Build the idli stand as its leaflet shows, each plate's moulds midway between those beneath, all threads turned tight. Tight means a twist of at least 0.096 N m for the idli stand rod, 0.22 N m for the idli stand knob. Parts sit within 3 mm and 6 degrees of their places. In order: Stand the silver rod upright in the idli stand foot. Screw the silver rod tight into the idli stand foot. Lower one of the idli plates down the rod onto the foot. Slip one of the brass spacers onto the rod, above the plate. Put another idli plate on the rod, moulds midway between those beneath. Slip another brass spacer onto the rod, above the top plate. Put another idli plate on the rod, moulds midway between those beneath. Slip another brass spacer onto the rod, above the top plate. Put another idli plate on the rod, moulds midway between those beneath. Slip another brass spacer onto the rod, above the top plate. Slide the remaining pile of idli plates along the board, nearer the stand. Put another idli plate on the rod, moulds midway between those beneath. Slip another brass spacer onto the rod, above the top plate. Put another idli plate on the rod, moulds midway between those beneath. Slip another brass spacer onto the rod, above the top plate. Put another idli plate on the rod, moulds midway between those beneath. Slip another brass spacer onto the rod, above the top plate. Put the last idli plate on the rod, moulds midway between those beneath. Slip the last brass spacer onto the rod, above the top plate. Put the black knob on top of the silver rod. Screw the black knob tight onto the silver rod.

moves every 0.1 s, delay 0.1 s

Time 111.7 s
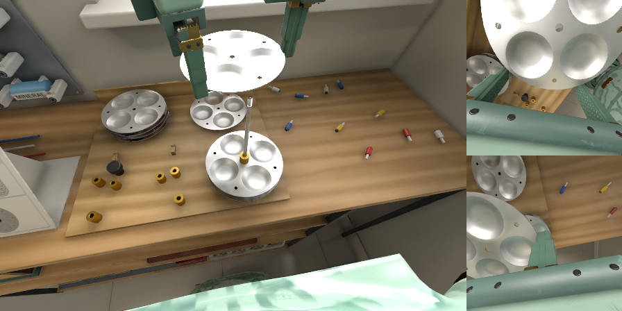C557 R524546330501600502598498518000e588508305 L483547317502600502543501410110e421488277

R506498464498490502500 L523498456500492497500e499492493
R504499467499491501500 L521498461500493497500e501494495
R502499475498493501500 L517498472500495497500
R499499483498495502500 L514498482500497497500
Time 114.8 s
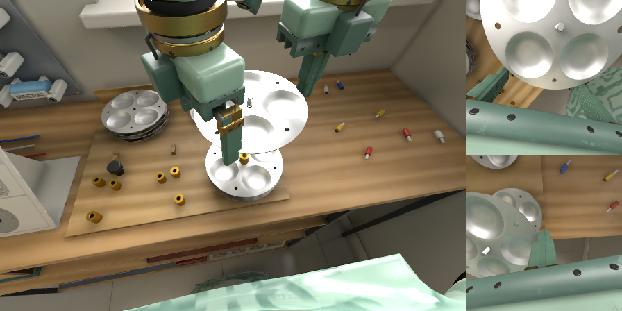C557 R528554314501600501595498532000e598513302 L490556295502600502556501417110e421485275

R496532492499507502500 L504530506501509497500
R496542490499509502500 L503539507501511497500
R496547488499510502500 L503545507501513497500
R496547489500511502500 L504545507501513497500
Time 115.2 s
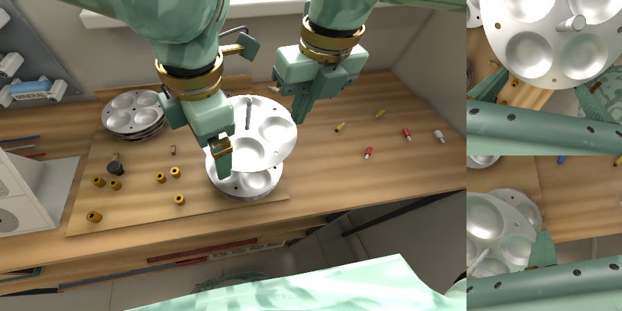C557 R529570311502600500598498520000e600521304 L489571298502600501545500411110e420493281

R496542490500509502500 L504540506501511497500
R495535492500507502500 L505533504501509497500
R494523495500504502500 L506521502501506497500
R495511497 L506509500
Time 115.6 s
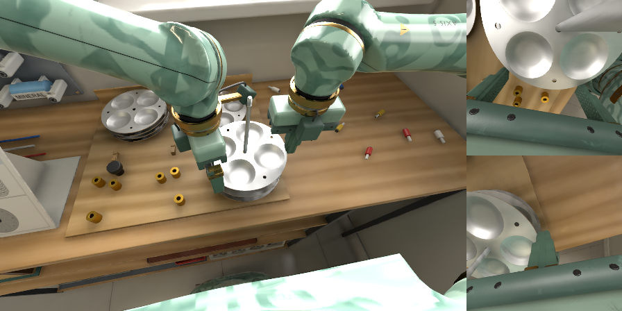C557 R530587308502600500600498506000e601533304 L488588300502600501532500405110e420507288

R498503499 L503502500
R501501499 L500499499
R502500499 L499499499
hold
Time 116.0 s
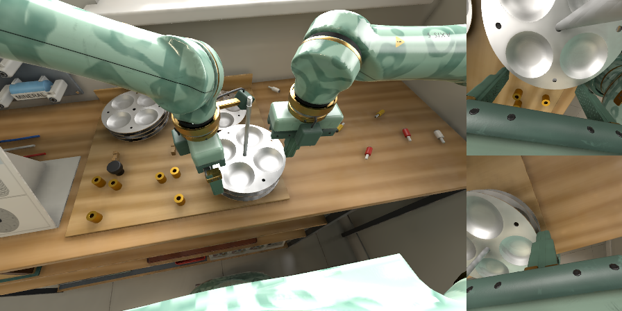C557 R530589308501600500600499507000e602535304 L488590300504600501531500405109e419509289

hold
hold
R501496500 L495499498
R502490500 L490498496501500500495
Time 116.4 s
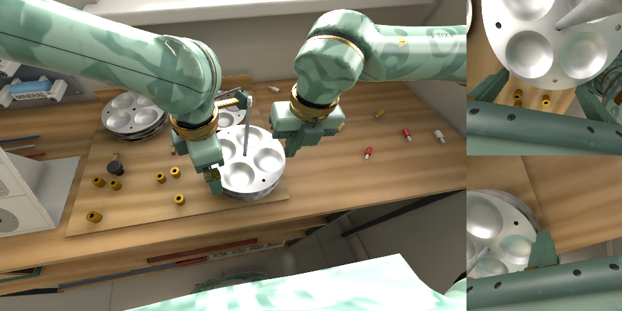C557 R530589308500600500600500507000e603535303 L487590300505600501531500405109e418509288

R502482501500499500500 L484498496501500497500
R501475502500497500500 L479500496502500494485
R499468504500495500500 L475502498503500491500
R498465504500493500500 L474504500504499487482
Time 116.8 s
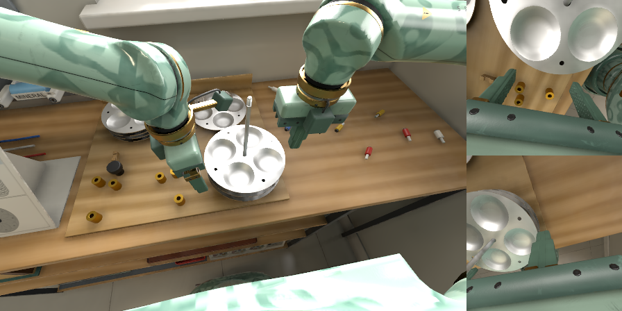C557 R531580309500600500600500510000e603531303 L480590299511599504531500405089e408510285

R497463505500492500500 L474506502505499484500
R497463506500493500500 L475507503506499484483
R497463506500493500500 L475506504506499483500
R498463506500492500500 L476505504506499483486
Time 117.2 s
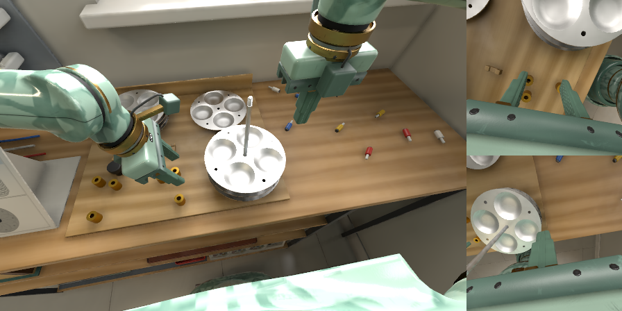C557 R530564311499600500598501521000e602522302 L468592300535593512532500405054e386522273

R497465505500492499500 L478505504505500484500
R498467505500493499500 L480505504505500486494
R498475504500495500500 L485503503504499489500
R499484502500497500500 L491502501503499493500
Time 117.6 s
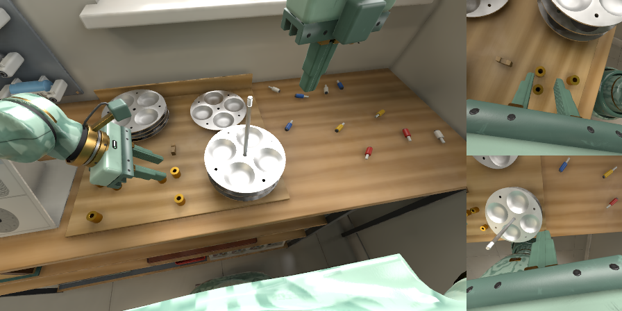C557 R529549314500600500595500532000e599512301 L459595302554582519533500406034e371535254

R500493501 L496501501
L499500500500500499500
hold
hold
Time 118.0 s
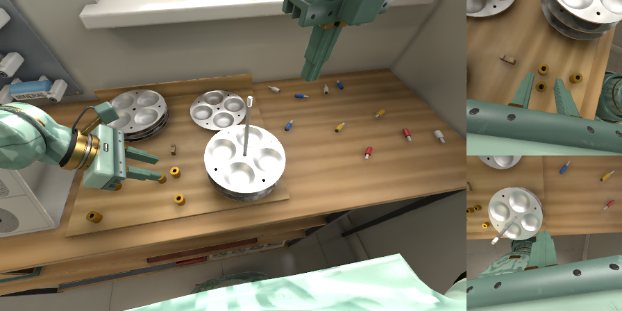C557 R528546314500600500594500533000e597509301 L457595302558579521533500406034e368537249

R500499499 L501508500
L501517500e502504505
L501521500
L500520500
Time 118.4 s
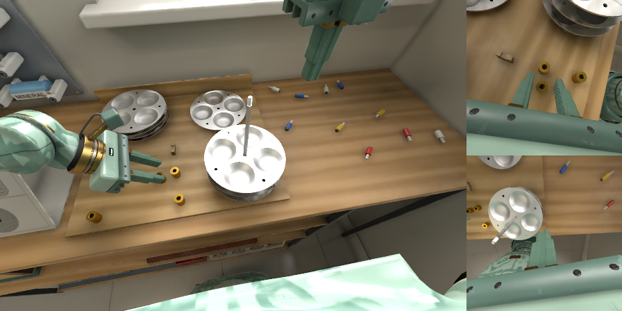C557 R528546314500600500594500533000e597509301 L457600302558579520533500406034e368538250

L500514499
L500507500
L500503500
hold
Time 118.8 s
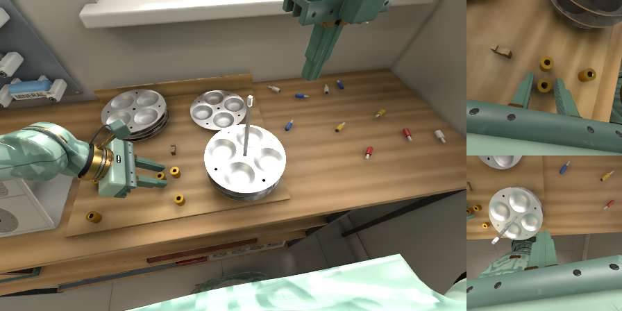C557 R528545314500600500594500533000e597509301 L457605302558579520533500406034e369541251

hold
L500499499500500500478
hold
hold
hold
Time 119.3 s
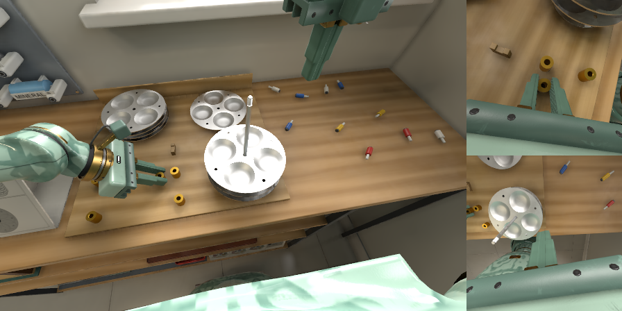C557 R528546314500600500594500533000e597509301 L457605302558579520533500406019e369541251

L500498500
L500493500
L502486500500500500490
L506476500
L511467500
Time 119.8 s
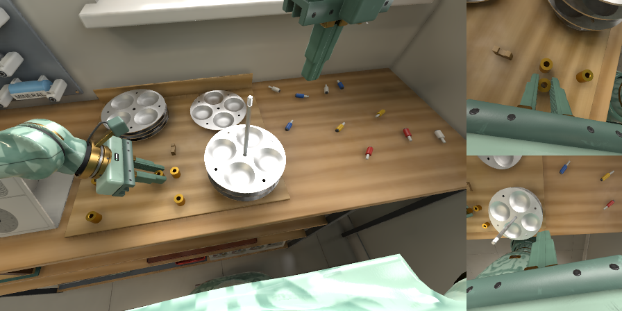C557 R528546314500600500594500533000e598509301 L458602302558579520533500406019e369539251

L518462501
L524460502
L528460502e513475521
L529459502e517471522
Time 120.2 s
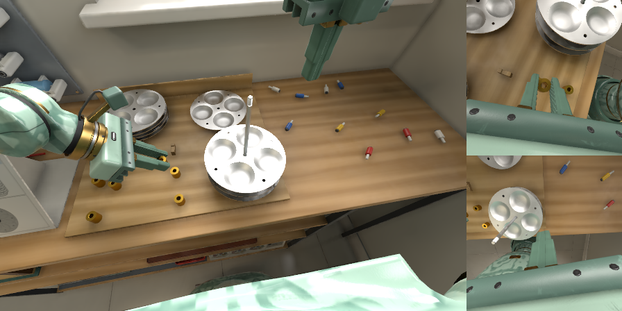C557 R528546314500600500594500533000e597509301 L465586303558579520534500406019e371532256

L530459503
L530460503
L529461502
L529460502
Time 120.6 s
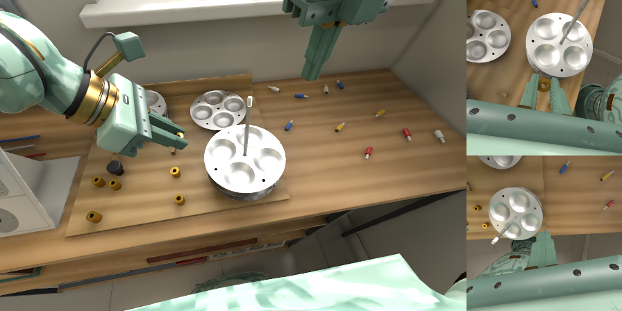C557 R528546314500600500594500533000e597509301 L478569304558579520533500406019e380519265

L529459502501500500500
L529461503
L531466503
L531473502
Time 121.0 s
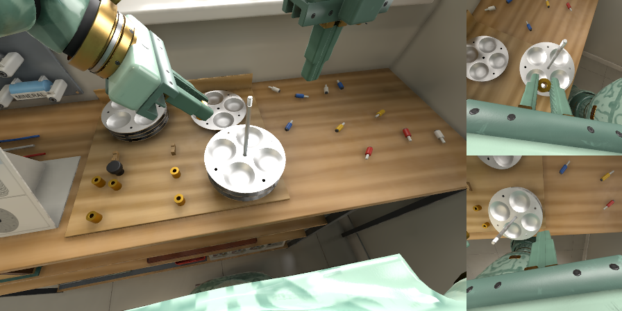C557 R528546314500600500594500533000e597509301 L491551306558579521533500406019e390507272

L530482502e527482510
L528490503e525486509
L521496502
L513499501
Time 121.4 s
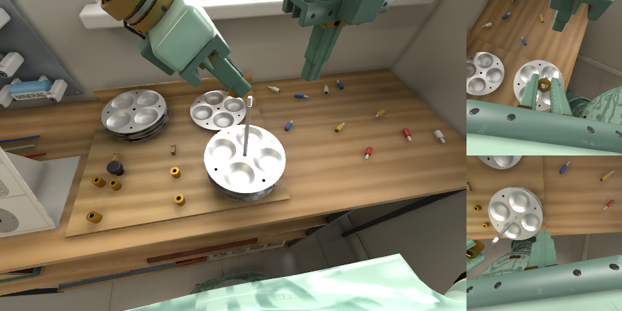C557 R528546314500600500594500533000e597509301 L504543307558579520533500406019e403499276

L506500500
L502500499
hold
hold
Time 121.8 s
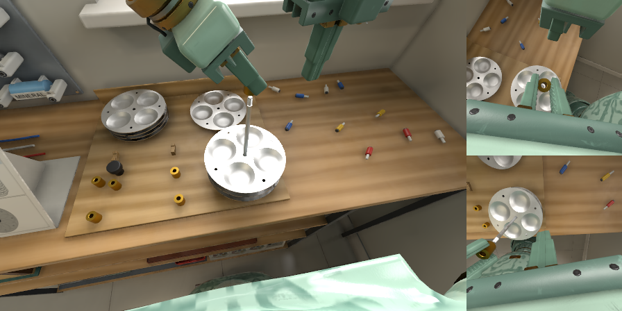C557 R528546314500600500594500533000e597509301 L508543307558579521533500406019e406498278

L500501499
L500503499
L500504499
L500506499
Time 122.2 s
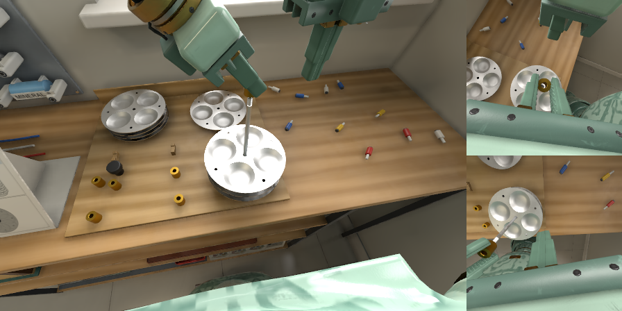C557 R528546314500600500594500533000e597509301 L508544307558579521533500406019e406499278

L500508499
L500509499
L500510499
L500509499
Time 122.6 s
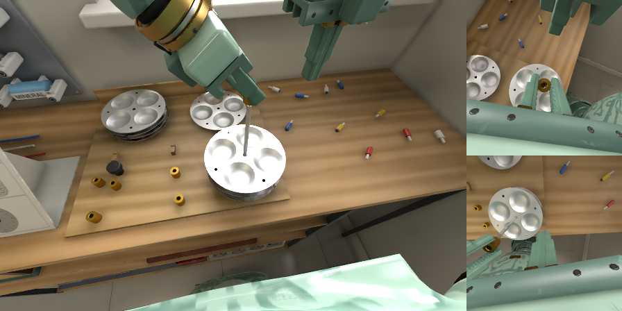C557 R528546314500600500594500533000e597509301 L508548307558579521533500406019e406500279

L500505499
hold
L500500500
hold
hold
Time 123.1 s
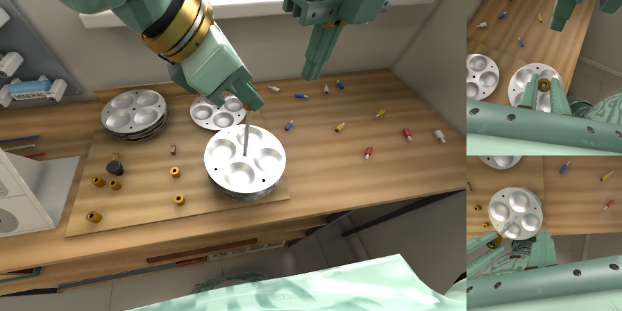C557 R528546314500600500594500533000e597509301 L508550307558579521533500406019e406501279

hold
L500508499
L500519499
L500531500
L500541500
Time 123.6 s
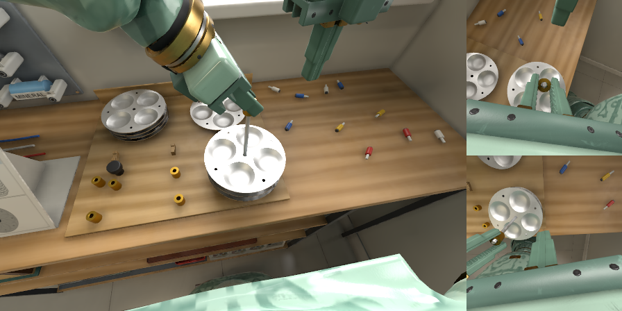C557 R528546314500600500594500533000e597509301 L508554307558579521533500406019e406503280

L500546499
L499546499
L499541499
L500533499e503518507
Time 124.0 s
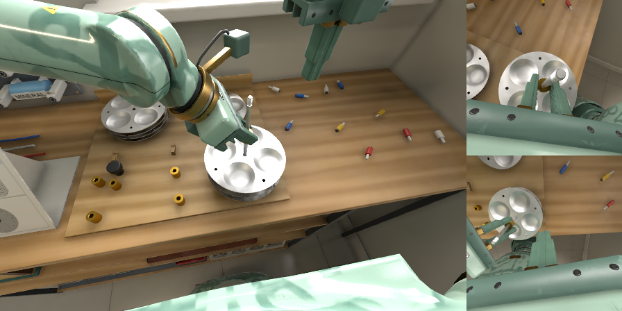C557 R528546314500600500594500533000e597509301 L508574307558579520533500406019e406513285

L500521499
L500510499500500500515
L499504499
hold
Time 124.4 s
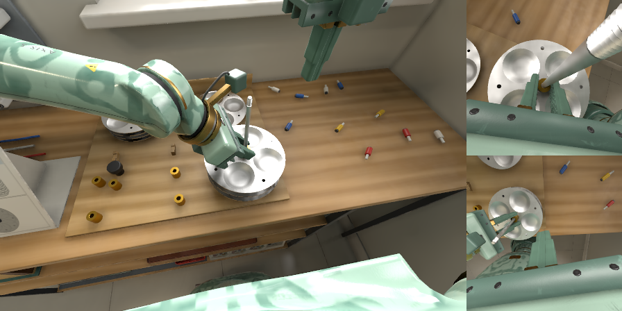C557 R528546314500600500594500533000e597509301 L508584307558579520533500406030e407520288

hold
hold
hold
R499500505 L499497499
R498500511 L496495498500500500505
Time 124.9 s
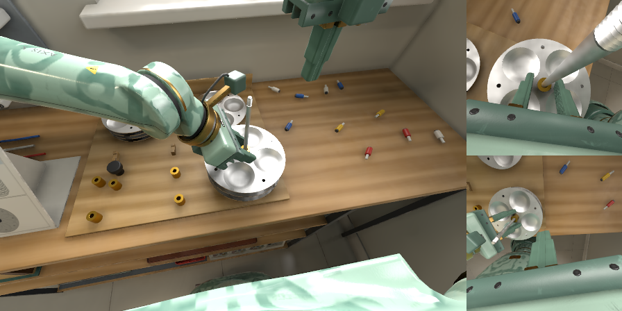C557 R528546315500600500594500533000e597509301 L508585307558579520533500406034e407520288

R497502518 L488493497
R495504523500501500500 L481492496500500501513
R493510528500503500500 L472493499499500503500
R492518530501506500500 L465494503498501505511
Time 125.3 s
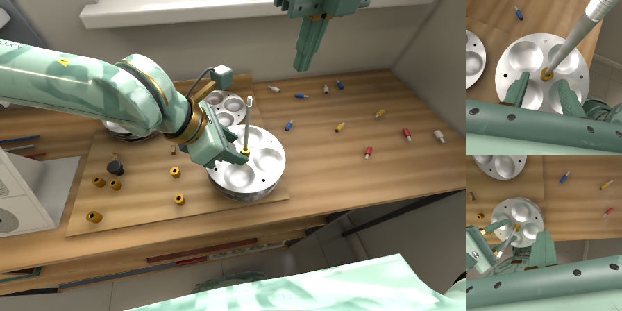C557 R527548324500600499595500532000e595509303 L501582306557579520533500406049e402518285

R490526528501508500500 L461498512498503509500
R490531526501510500500 L461501520497504512506
R490535525501510501500 L464505527496504513500
R490537525500511501500 L467508534496504514500
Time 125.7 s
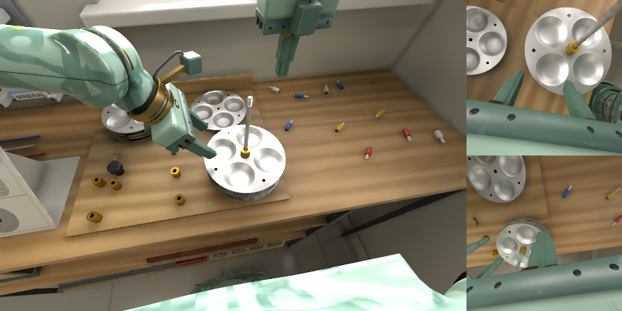C557 R523560336500600500598500520000e589515307 L485581313546587515529501404066e394515278

R490537525500511500500 L473511538496505515500
R490536524501511500500 L478513541496505515497
R490536524501511500500 L483515543497504515500
R490535523501510501500 L486515544498503514500
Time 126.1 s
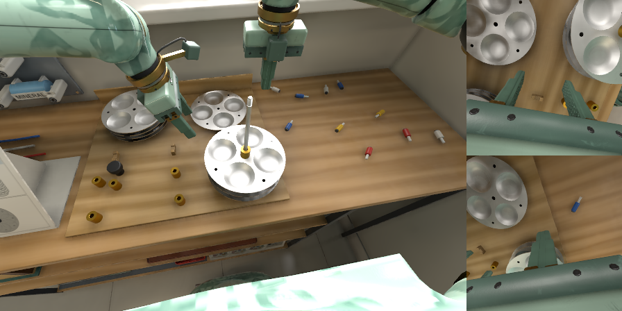C557 R518576347500600499600500503000e583524312 L474587330528596507522500402063e400517283

R491534521501508501500 L486515545498503512500
R493532518501507500500 L486515545498503510500e538515519
R495528515501505500500 L487514540499502508500
R496522511 L489511533500502507500
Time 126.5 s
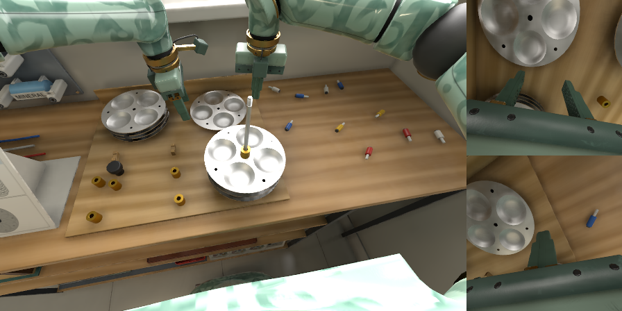C557 R515591356500600499600500492000e575533315 L467593349512599501517499401063e415522291

R498515506 L492508524500501505500
R499509503 L495505516501500504500
R500504501 L498502508501500502500
hold
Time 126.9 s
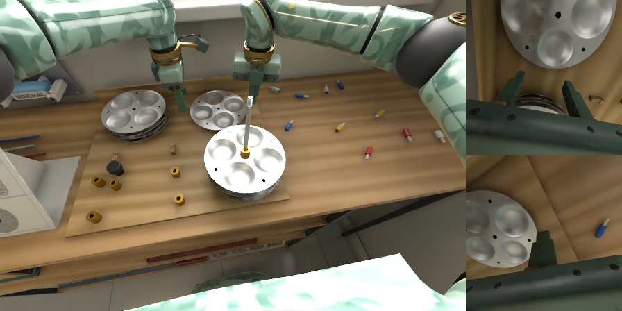C557 R514597359500600500600500491000e572538315 L464597358505600500515500401063e426529295

hold
R500509500 L500509500
R500519500 L500519500
R499523500 L501522500
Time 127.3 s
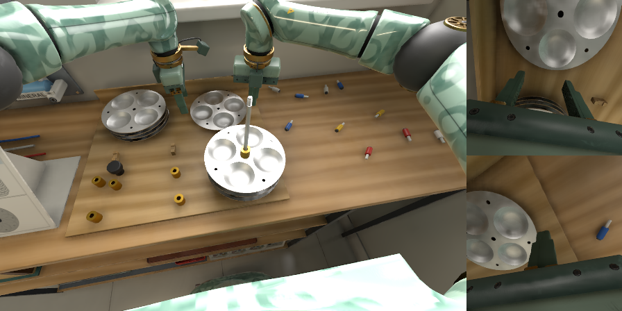C557 R514600359500600500600500491000e572539316 L464600359505600501515500401063e427530296

R499520500 L501520499
R498513499 L502513499
R496506499 L504507499
R494502500 L506502499
